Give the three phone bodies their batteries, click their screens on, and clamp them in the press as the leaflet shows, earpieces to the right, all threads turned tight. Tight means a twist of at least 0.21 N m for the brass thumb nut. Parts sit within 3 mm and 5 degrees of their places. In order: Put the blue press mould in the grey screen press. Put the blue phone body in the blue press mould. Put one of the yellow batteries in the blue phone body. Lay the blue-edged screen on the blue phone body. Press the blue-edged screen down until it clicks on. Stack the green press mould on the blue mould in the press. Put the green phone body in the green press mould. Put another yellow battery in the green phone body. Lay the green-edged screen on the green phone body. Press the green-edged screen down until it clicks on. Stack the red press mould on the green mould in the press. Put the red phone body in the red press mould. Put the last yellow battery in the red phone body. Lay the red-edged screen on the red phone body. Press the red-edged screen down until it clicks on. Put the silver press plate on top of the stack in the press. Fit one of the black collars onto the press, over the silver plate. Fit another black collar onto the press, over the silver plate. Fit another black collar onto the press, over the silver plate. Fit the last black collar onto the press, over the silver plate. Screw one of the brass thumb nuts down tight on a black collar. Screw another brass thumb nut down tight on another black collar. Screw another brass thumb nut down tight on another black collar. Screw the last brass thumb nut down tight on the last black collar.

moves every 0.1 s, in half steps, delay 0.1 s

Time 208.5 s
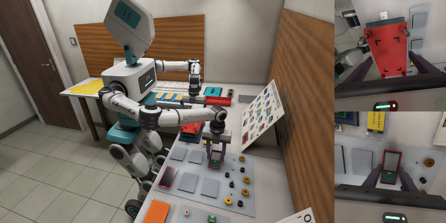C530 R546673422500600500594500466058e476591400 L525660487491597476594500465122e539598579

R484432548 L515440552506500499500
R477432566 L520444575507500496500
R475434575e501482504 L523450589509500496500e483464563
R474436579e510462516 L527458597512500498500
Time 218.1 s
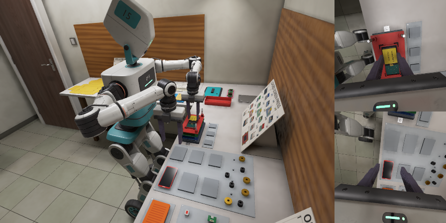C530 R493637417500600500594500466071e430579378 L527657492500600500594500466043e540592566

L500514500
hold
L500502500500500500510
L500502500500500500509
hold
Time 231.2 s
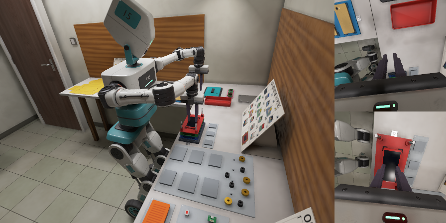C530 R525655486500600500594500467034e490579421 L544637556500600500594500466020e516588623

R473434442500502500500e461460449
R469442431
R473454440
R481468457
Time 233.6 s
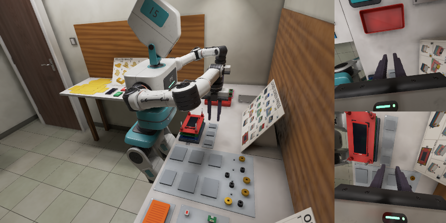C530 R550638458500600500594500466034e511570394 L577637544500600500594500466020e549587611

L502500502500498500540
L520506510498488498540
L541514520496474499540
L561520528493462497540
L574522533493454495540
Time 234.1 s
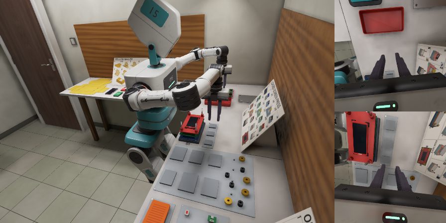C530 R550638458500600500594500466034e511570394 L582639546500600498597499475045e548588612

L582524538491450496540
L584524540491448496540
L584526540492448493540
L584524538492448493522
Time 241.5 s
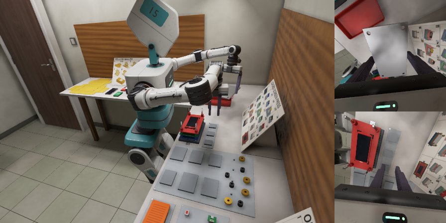C530 R553638473500600500598500481034e522570402 L589637540485597479580500440110e550590603

R500500500 B491500566
B491500571
B490499575
B489499578
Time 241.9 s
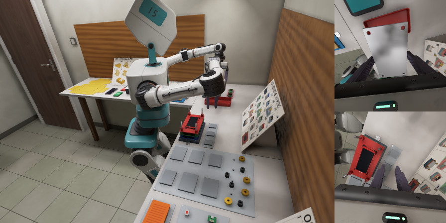C530 R554638490500600500600500498034e538570417 L577637563488597477589500455110e524590620

L498496500 B489499580
B489499582
B489499582
B490499580
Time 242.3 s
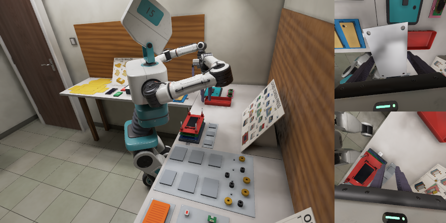C530 R549639517500600500597500526034e552570438 L551637593495597475598500481110e490590632

B490499577
B490500574
B490500571
B491499566
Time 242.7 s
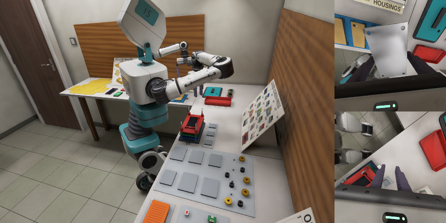C530 R539639537500600500588500547034e560570462 L523637612501597474600500504110e454590636

B492499560
B493500553
B494500546
B495500538
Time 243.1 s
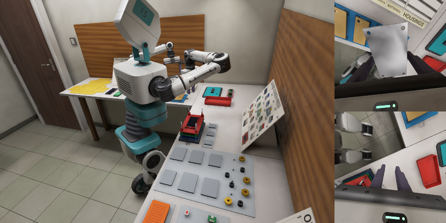C530 R528639551500600500578500562034e562570482 L500637621506597475598500522110e426590633

L501496499 B496500530
B497500521
R502500499 L503496500 B499500512
R502500496 L504496499 B497500504
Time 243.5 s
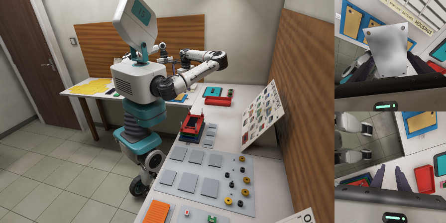C530 R523638557500600500573500568034e562570492 L489637624508597475596500530110e412590629

B487500500
R499498498 L499496498 B471500500
B457500500
B449500500
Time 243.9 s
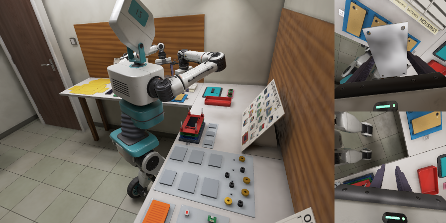C530 R517639551499600500573501568034e558570488 L483637619507597475595501530110e408590625

B450500501
B458500501
B471500500
hold
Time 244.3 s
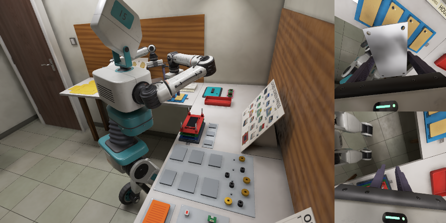C530 R502638537500600500573500569034e543570474 L467637605508597476595500530110e392590611

B499500494
B503500482
B501500469
L502494496 B500500457
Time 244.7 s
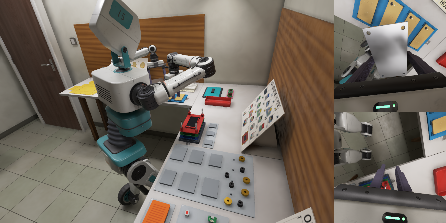C530 R503638534500600500575500566034e540570470 L471637603507597475596500527110e393590609

R500500497 B499500446
L501496499500502500500 B500500438
B500500432
R500500497 L501496498 B500500427
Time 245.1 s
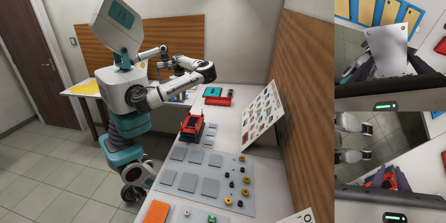C530 R511638519500600500585500552034e538570451 L492637592502597474600500509110e414590612

B499500424
B499499425
B500499428
B500500432
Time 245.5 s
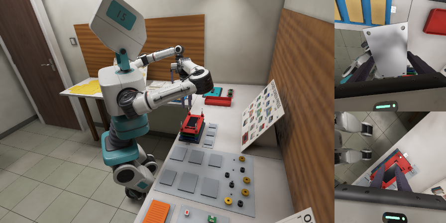C530 R518639500500600500594500534034e528570425 L513637576497597474599500489110e444590610

B500501439
B500500448
L497496501 B500500458
B500500470
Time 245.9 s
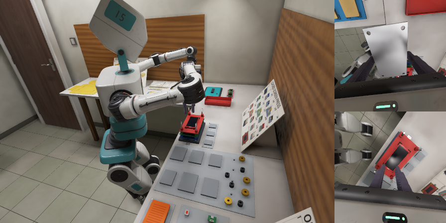C530 R520639480500600500599500514034e516570406 L531637555492597475595500469110e469590604

R499498502 B500500483
L497498503500498500500
R500500502
L500496502
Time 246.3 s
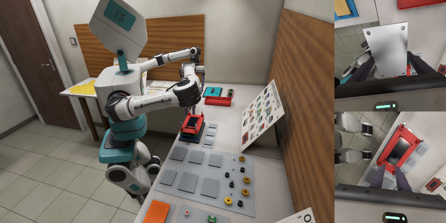C530 R520638476500600500599500510034e512570401 L534637550491597476594500466110e476590601

hold
hold
hold
hold
R500500475500502500500 L497498472
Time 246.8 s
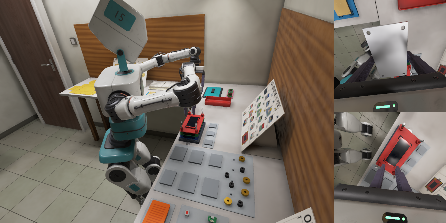C530 R520639476500600500599500510034e512570401 L534637551491597476594500466110e476590601

R502498449500506500500 L492498442
R503498422500508500500 L486498414
R502498408500508500500 L486498400
R504498402500510500500 L485498393e541496461
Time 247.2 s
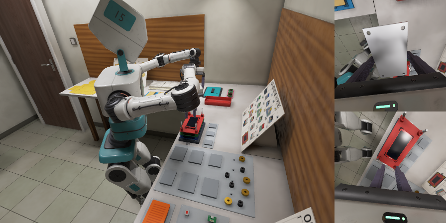C530 R520638466500600500600500506034e509571391 L532637540491597476594500466110e479590598

R504496400500510500500 L484498391e542496457
R503498398498510500500 L484498391e543496451
R502498400498510501500 L484500391e542494447
R504498400498510501500 L486500391e544496437
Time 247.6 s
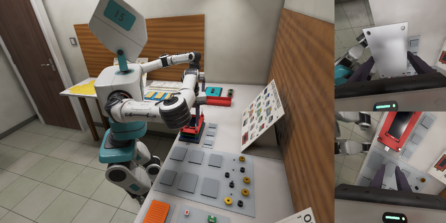C530 R521638447500600501600500500034e498574372 L529638519491597476594500466110e488590588

R504498400498510500500 L485498395e541496434
R504498402498510500500 L486500408e533496440
R502496408500510500500 L488506425e525496450
R502498426500508502500 L495518453
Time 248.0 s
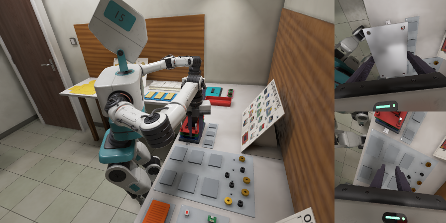C530 R522637422500600500600500492034e484578358 L526639493491597477594501466110e497589574

R500500449498504501500 L498528481
R502500476 L501522496
R499498494498502500500
L500496502
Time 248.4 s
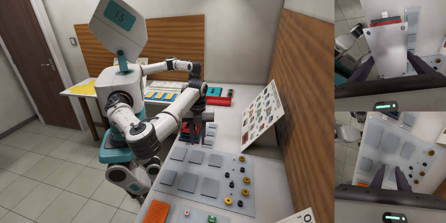C530 R522637411500600500599500488034e476581352 L525644487491597476594500466110e499591570

R500500500
hold
L500496500
L500502500
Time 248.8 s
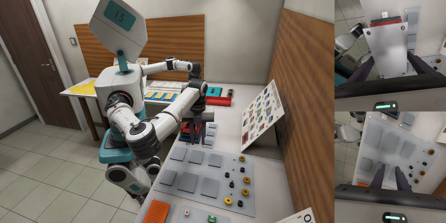C530 R522637411500600500599500487034e477581352 L525644487491597476594500466110e499591570

L498510500
L498516501500502500500
L500518502
L500514500
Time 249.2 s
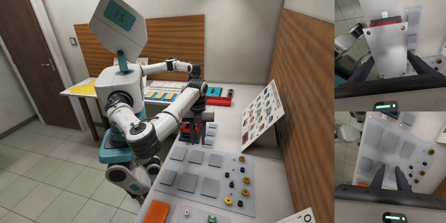C530 R522637411500600500599500487034e477581352 L525646487491597476594500466110e499592570

hold
L500498500
hold
hold
L500514500
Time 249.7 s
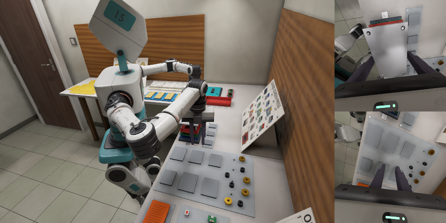C530 R522637411500600500599500487034e477581352 L525648487491597476594500465110e499594571

L500532500
L500538500
L500530500
L500516500
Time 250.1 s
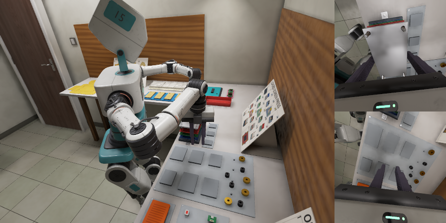C530 R522637411500600500599500487034e477581352 L525653487491597476594500465110e499597571

hold
hold
L500502500500500498512
hold
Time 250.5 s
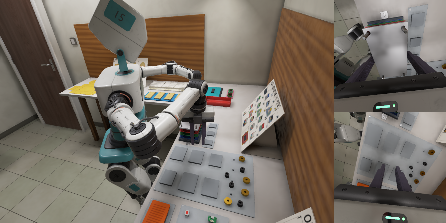C530 R522637411500600500599500487034e477581352 L525657487491597476594500465110e499598571

hold
hold
hold
hold
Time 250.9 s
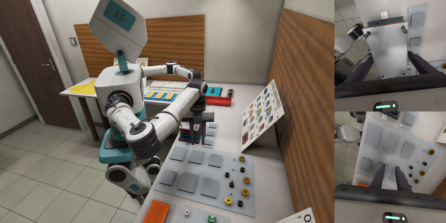C530 R522637411500600500599500487034e477581352 L525657487491597476594500465118e499598571

R502502499500500500497 L500496500
R518518492500506500497 L500476500
R537538484500516500500 L501454506
R555556477500524500500 L498450524502498500500
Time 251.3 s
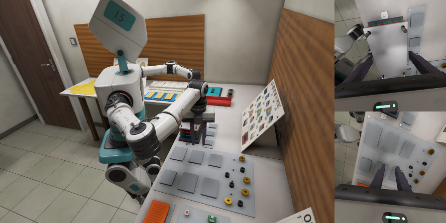C530 R524639410500600500599500485034e477581352 L525655487491597476594500465122e499597571

R568566474500530498500 L495456546504496499500e486468532
R573572471500532498500 L492464572507494498500
R574572469500532498500e529512517 L490470590509492498500
R573572471499530498500e530508520 L488476600511492499500
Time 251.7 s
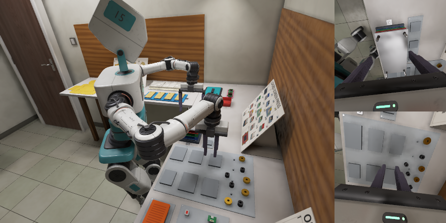C530 R537652404499600500594501465031e482585355 L524645497493597479595499468122e495591578

R569568472499530498500 L489480602511492499500
R557556477499524498500 L489484604511492499500
R541540483499516496500 L489488604511492499500
R521520491501510496500 L487492604511492499500
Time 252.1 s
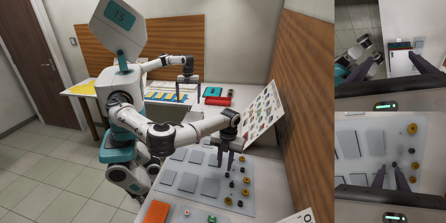C530 R552667398498600500584501446031e489588360 L521640519497599485597500474122e485588592

R507506498500504498500 L487494604510492500500
R502498500 L488494606510490500500e439490547
L489494604511490499500
L487492602511492499500
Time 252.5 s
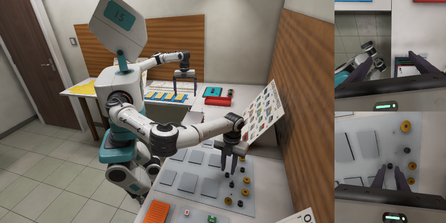C530 R554670397500600500582500443031e490589361 L519639542498600492598500481122e472587603

L489494596511494499500
L491496578509494498500
L493496554506494499500
L497498528
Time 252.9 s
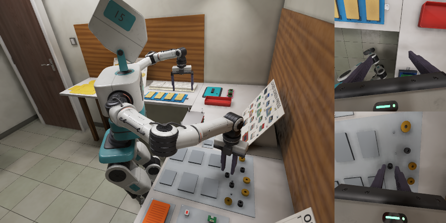C530 R554669397500600500582500443031e490589361 L516638560500600498599500486122e460588610

hold
L500500500
hold
R500500500500500500497
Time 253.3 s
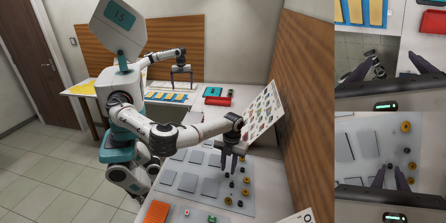C530 R554669397500600500582500443031e490589361 L516637566500600500599500488122e458588611

R500502500500506500500
R500508500500512500500
R500518500500514500500
R500528500500510500500
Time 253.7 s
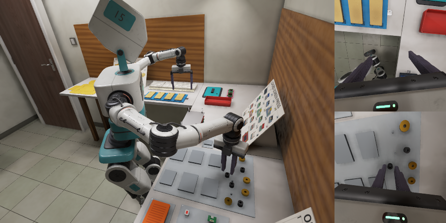C530 R554670397500600500579500439028e490589361 L516637566500600500599500487122e458588611

R498532500
R498532500
R500520500
hold
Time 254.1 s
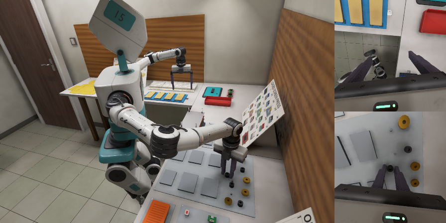C530 R554676397500600500576500436028e491591361 L516637566500600500599500487122e458588611

hold
hold
R500500500500500500480
hold
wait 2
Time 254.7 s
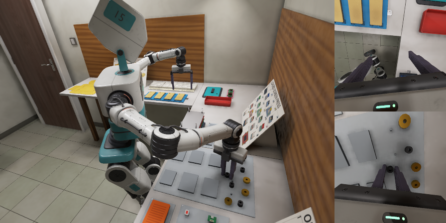C530 R554678397500600500577500436028e491592361 L516637566500600500599500487122e458588611

hold
hold
R500486502
R499462504
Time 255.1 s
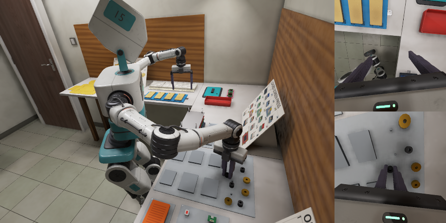C530 R554677397500600500577500436018e491592361 L516637566500600500599500487122e458588611

R499450520500498500500
R495456546500492502500
R492464572500488502500
R490468590500486500500
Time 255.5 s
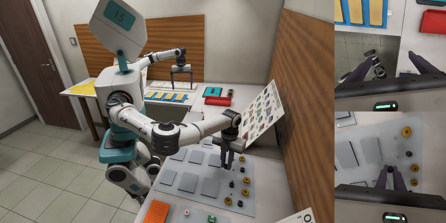C530 R553668404500600500579500439018e492589362 L516637566500600500599500487122e458588611

R488470600500484500500e537480540
R489470604500482500500
R489470604500482500500
R489472604500482500500
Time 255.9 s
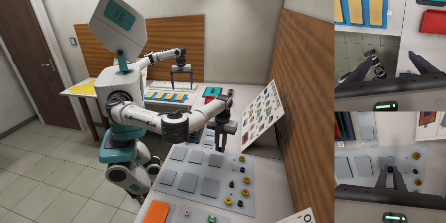C530 R551661426500600499586500449018e499585370 L516637566500600500599500487122e458587611

R489470604502484500500
R489470604502484500500
R489470604502482500500e534482570
R489470604500482500500e531480576
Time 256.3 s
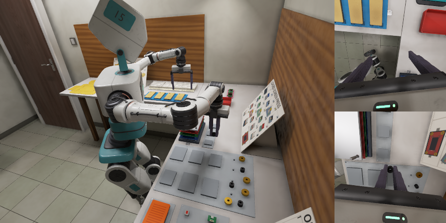C530 R548655449500600500592500460018e508582384 L516637566500600500599500487122e458588611

R489470604500484500500e526482579
R489472602500484500500e521482581
R489470602502482500500e517486582
R489470604502482499500
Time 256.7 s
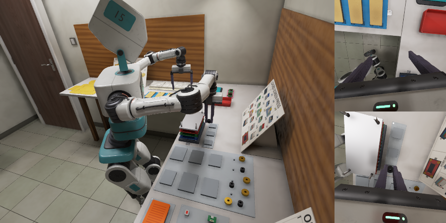C530 R546648472499600499596500473018e514578402 L516637566500600500599500487122e458588611

R489472604500484498500
R489470604500484498500
R490474592500484500500
R492484576502486500500
